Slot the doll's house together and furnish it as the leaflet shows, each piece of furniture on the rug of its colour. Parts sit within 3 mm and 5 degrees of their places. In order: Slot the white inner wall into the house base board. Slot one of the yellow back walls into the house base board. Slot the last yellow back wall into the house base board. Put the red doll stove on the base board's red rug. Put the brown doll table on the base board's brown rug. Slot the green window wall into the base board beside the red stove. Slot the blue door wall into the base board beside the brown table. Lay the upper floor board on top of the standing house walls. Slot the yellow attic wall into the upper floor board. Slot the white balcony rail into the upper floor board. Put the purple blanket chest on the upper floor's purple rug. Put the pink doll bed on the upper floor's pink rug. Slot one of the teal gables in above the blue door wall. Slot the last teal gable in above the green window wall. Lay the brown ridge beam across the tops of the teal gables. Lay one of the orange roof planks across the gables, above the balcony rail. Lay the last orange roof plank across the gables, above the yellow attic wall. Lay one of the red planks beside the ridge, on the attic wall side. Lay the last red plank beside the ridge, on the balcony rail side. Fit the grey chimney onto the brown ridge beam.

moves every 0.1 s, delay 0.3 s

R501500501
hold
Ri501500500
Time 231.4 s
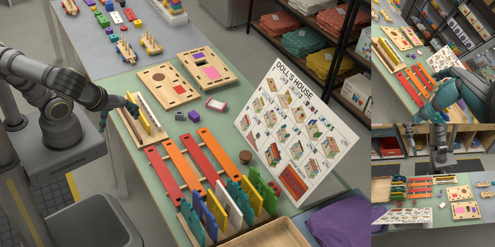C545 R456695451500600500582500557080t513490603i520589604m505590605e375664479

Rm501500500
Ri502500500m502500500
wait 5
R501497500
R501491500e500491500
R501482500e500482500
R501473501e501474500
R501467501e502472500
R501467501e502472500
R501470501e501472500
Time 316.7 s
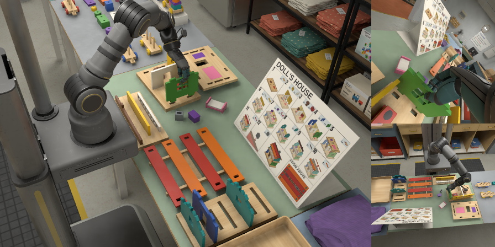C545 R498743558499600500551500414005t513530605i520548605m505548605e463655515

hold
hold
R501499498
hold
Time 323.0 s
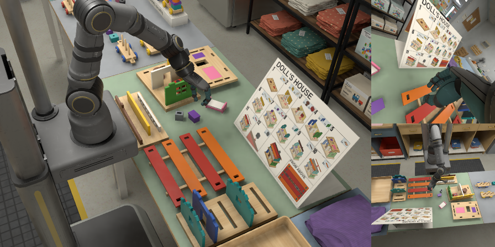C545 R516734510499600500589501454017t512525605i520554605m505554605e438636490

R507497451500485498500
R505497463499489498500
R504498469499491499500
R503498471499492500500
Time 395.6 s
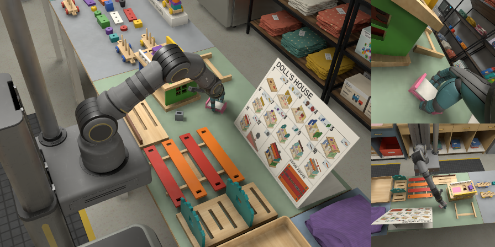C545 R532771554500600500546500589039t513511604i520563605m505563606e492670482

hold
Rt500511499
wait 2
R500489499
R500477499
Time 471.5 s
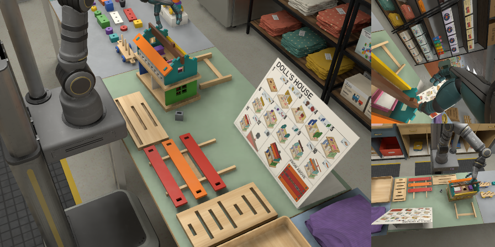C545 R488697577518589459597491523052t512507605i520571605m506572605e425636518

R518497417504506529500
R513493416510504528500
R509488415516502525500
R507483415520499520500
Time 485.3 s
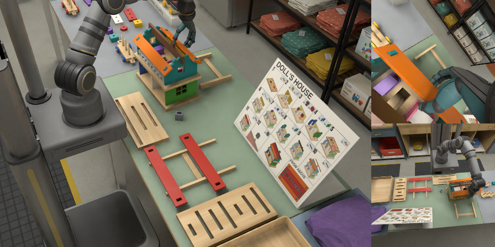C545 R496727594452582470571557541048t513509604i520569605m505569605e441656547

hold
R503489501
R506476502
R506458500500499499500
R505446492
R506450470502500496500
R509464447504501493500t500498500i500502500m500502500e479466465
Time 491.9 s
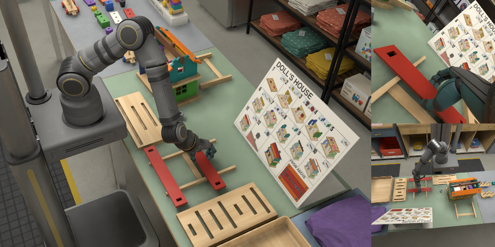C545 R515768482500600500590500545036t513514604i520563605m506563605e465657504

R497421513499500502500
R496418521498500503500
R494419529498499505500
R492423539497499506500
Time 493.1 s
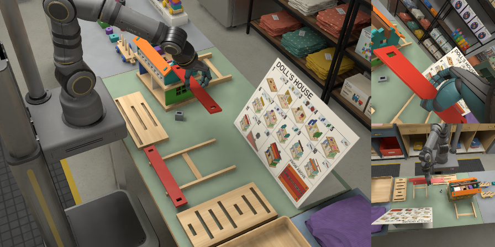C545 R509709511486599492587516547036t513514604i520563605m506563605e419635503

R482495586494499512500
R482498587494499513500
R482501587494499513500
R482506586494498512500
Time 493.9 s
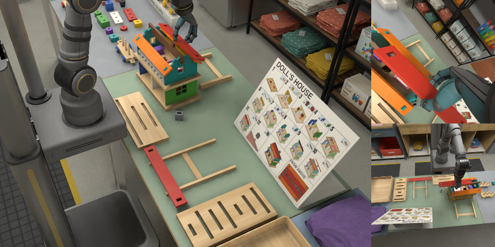C545 R496703569460588476577547544036t513514604i520563605m506563605e433640525

R494534526
R498523511500500502500
R499513503
hold
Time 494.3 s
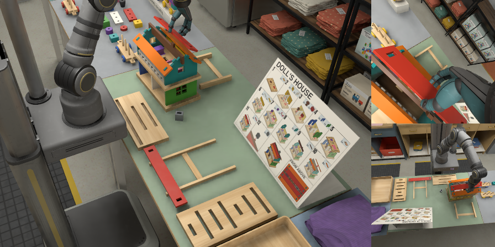C545 R491712589452582470571557542036t513514604i520563605m506563605e439648538

hold
hold
R501499499
R500500498501500500500
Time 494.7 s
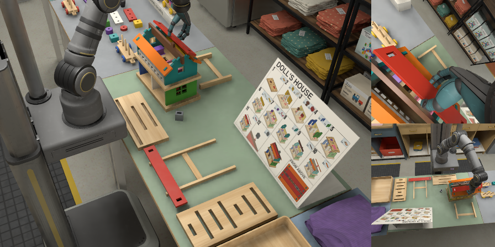C545 R491717591451582470570558542036t513514604i520563605m506563605e440649540

R499502497502501500500
R499503497
hold
hold
hold
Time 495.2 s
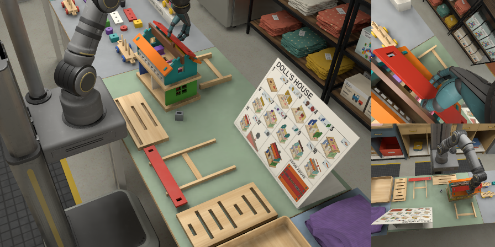C545 R491717590450582471570557542036t513514604i520563605m506563605e440649539

hold
R500499499
hold
R500500498
hold
R500501498
Rt500511498m499494499
R499501499
hold
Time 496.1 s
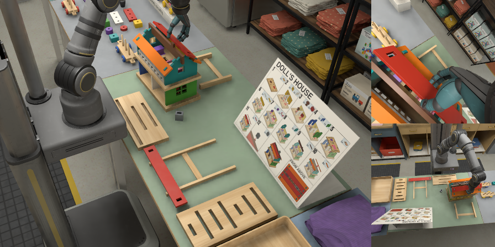C545 R490718590450582472571557542036t513514604i520563605m506563605e439648538

R499500499
hold
hold
hold
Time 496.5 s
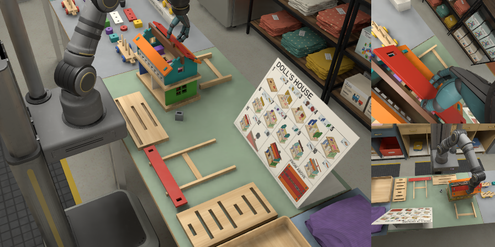C545 R490718590450582472571557542036t512514604i520563605m505563605e439648538

Rt500508499i499495499m500496499
Rt500503500i500498500m500499500
Rt500499500i500501500m500501500
Rt500499500i500502500
Rt500498500i500502500m500502500
Rt500498500i500502500m500503500
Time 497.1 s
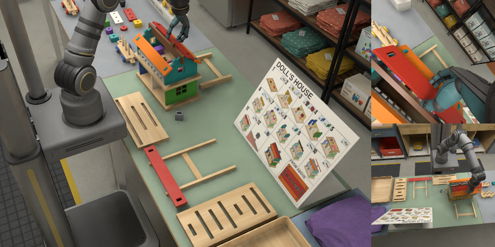C545 R490718590450582472571557542037t512514604i520563605m505563605e439648538

Rt500495500i500504500m500504500
hold
Rt500494500
Rt500494500
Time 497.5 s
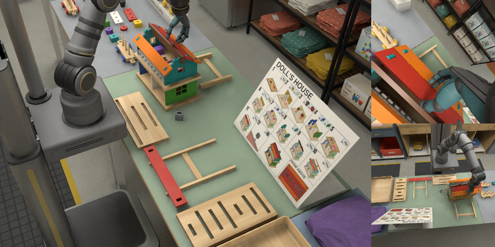C545 R490718590450582472571557542041t512512604i520566605m505566605e439648538

hold
Rt500494500
hold
hold
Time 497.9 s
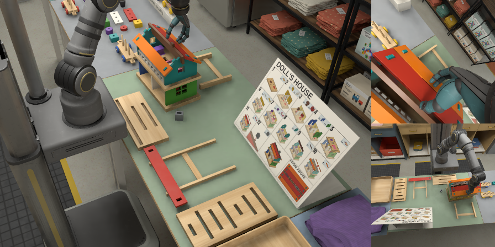C545 R490718590450582472571557542046t512510604i520569605m505569605e439648538

R503490500t500494499
R505480501
R505466501t500498500m500501500
R504458501t500503501
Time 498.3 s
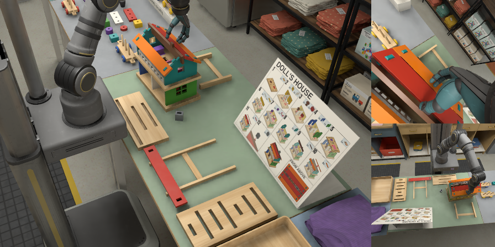C545 R490718590450582472571557542047t512509604i520569605m505569605e439648538

R502459500t500504501
R501466499t500504500
R500478499
hold
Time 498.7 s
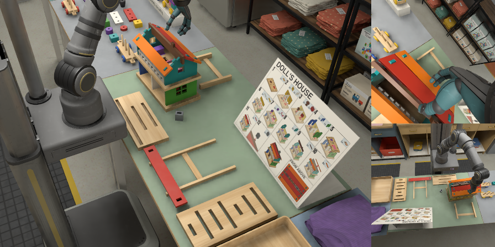C545 R491706591450582472571557542050t512507604i520569605m505570605e439648538

hold
hold
hold
B499500500
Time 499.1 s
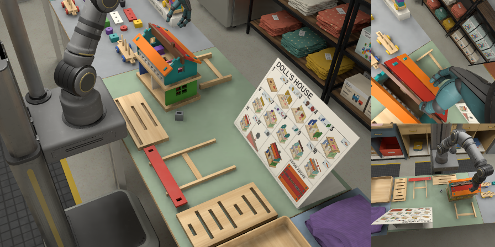C545 R491701590450582472571557542047t512509604i520569605m505570605e439647537

B491500500
B476500500
B460500500
B450500501
B448499501
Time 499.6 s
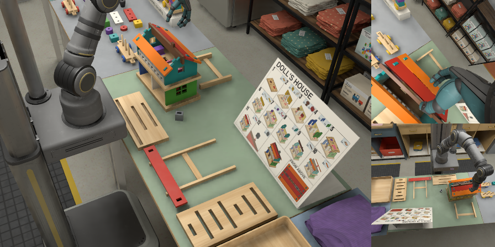C545 R491701590450582472571557542047t512509604i520569605m505570605e438647537

B452499501
B462500500
B478500500
hold
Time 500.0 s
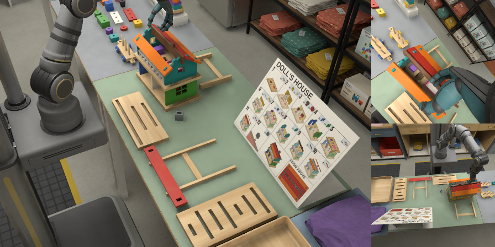C545 R470701580451582472571557542047t512509604i520569605m505570605e416647526

hold
hold
hold
hold
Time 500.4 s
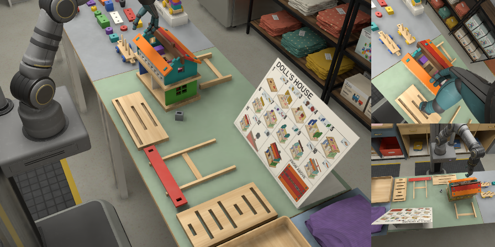C545 R463701576450582472571557542047t512509604i520569605m505570605e411648523

hold
hold
R502497490501500499500
R504496478502500497500t500498500i500503500m500502500
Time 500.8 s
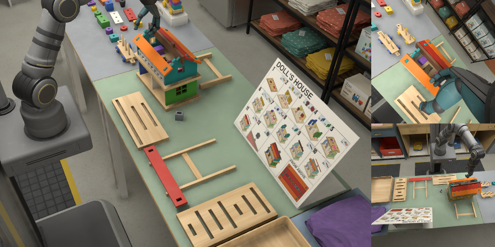C545 R463701576450582472571557542047t512509604i520569605m505570605e411647523

R507504460503501495500
R510516445504501493500i500502500
R512528434504501491500
R513535428505501490500
R512538426505501490500
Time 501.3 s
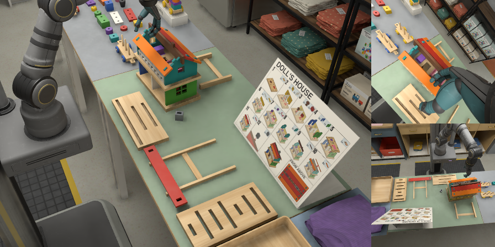C545 R464701571453584474572554543050t512508604i520571605m505571605e409644519

R512540425505502490500
R512540425505502490500
R512541425505502490500
R512540426505501489500
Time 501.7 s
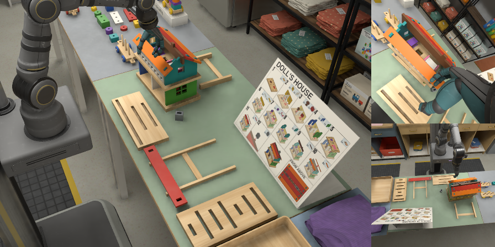C545 R468711550461590479578544545051t512507604i520572605m505571605e402638506

R513540426504501489500
R513540426504502489500
R513540425504502490500
R512541424504502490500
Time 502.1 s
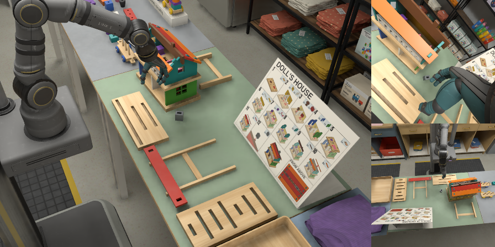C545 R473724526471595486583532546051t512507604i520572605m505571605e399636498

R513541424504501490500
R513541424504501489500
R513541426504501489500
R513541430504501489500e549525476
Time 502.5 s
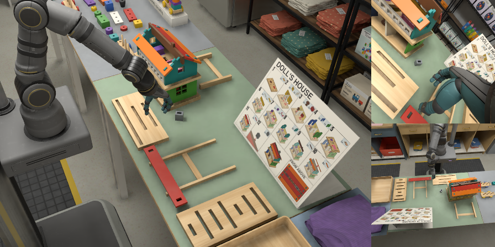C545 R477737502482598492587520546051t512507604i520572605m505571605e404637496

R511541437504501490500
R509537452503501492500
R506531468
R503520484
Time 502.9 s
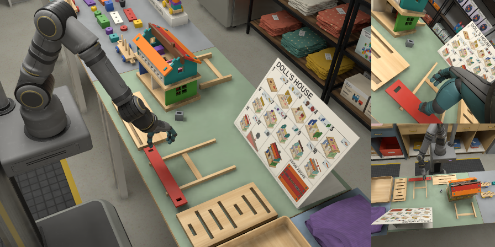C545 R482753476493600498589507545051t512507604i520572605m505571605e422645488

R502510494500500498500
hold
R500501500
hold
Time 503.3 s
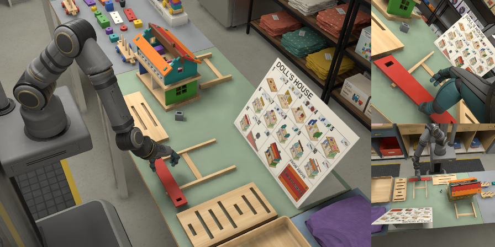C545 R484762466499600500590501544051t512507604i520572605m505571605e429651484

R500500500
R500504500
R501511500
R501517501
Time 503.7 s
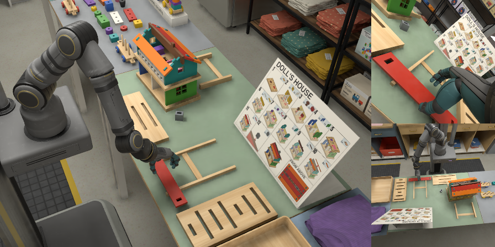C545 R484763466500600500590500544051t512507604i520572605m505571605e430652483

R501519501
R501516501
R500510500
R500505500
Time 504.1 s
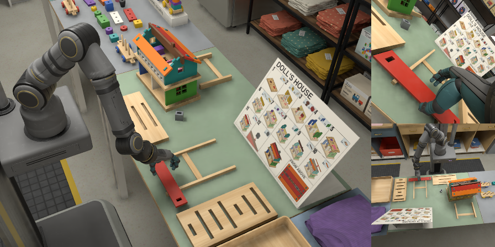C545 R484766466500600500590500544051t512507604i520572605m505571605e433654482

hold
Rt500506500i500495500m500495500
hold
Rt500506500i500495500m500495500
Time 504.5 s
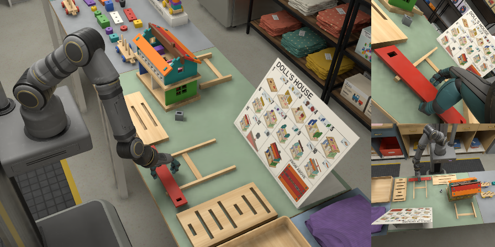C545 R484770466500600500590500544051t512507604i520572605m505571605e434656481

Rt500505500i500495500m500495500
Ri500495500m500495500
Rt500500501i500495500m500495500
Rt500502500i499499500m500499500
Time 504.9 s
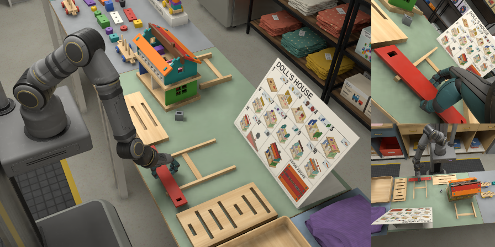C545 R484770466500600500590500544042t512512604i520567605m505567605e434656481

Rt501508499i499499500m500499499
Rt501513498i499497500m500497499
Ri500496499
Ri500493499m500494499
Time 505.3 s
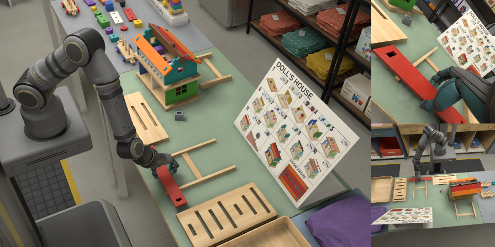C545 R484770466500600500590500544039t512512605i520564605m505564606e434656482

Rm500493499
Rt501511498
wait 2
R500490500
R500479501
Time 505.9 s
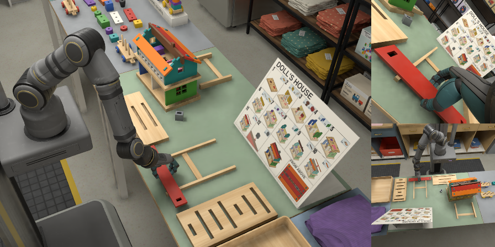C545 R484770466500600500590500544036t513515604i520564605m505564606e434656481

R500462502
R500448504
R500435508500500499500
R499427514501500498500
R498424522502500497500
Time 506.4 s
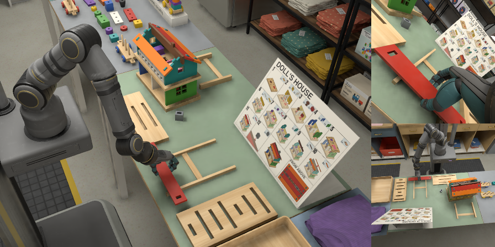C545 R484764466500600500590500545036t513515604i520564605m505564606e431652483

R497425530503499496500
R495429539503499495500
R495434547504499494500
R494441556504499493500
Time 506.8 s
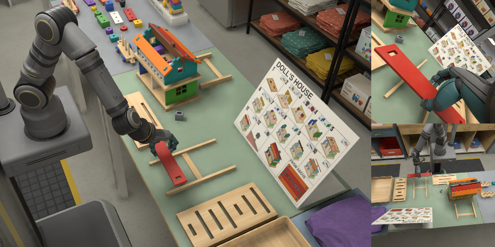C545 R484742470502600501589498545036t513515604i520564605m505564606e415641488

R494448562505499492500
R493456568505499491500
R493463572506499490500
R492470575506498490500
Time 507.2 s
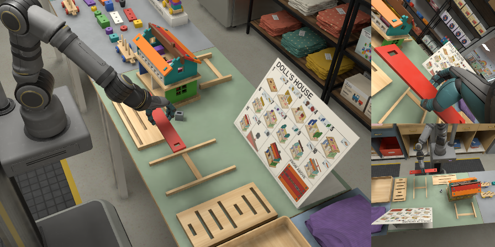C545 R482720484508600504589491545036t513515604i520564605m505564606e394635489

R492475577507498490500
R492480579507498489500
R492484578506498489500
R492488567505498491500
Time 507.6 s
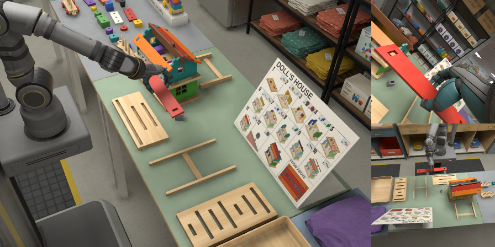C545 R480707507519598510586479546036t513515604i520564605m505564606e379636489

R494492555505499493500
R495494545504499494500e519499480
R496496542504499495500e525500478
R495498551504499493500e532499489
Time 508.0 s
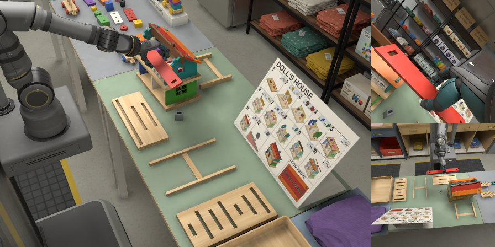C545 R478701534531594517582465545036t513515604i520564605m505564606e376636486

R493500564505499491500e534497509
R492505576505498489500
R491512579506498489500
R491525571506497490500
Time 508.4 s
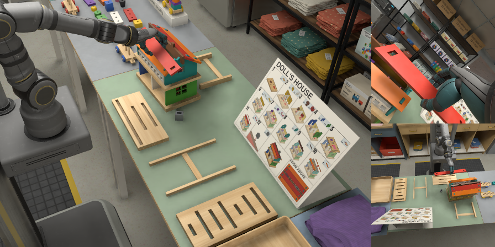C545 R477700549537591521579458544036t513514604i520564605m505564606e386636482

R492537558505497492500
R494541539504498495500
R496538521
R499526508
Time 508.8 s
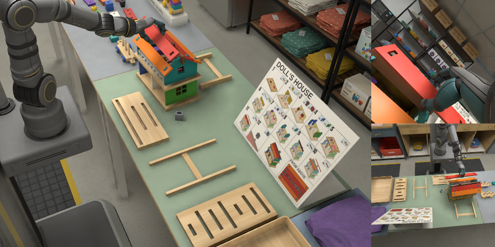C545 R475705573547584526573446542036t513514604i520564605m505564606e393635501

R500514502
Rt500512498m500494498
hold
hold
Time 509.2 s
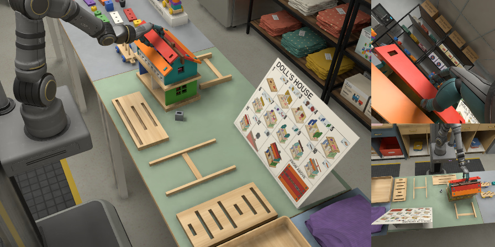C545 R473715580549582529571443542036t513514604i520564605m505564606e396638511

hold
hold
hold
R501499499
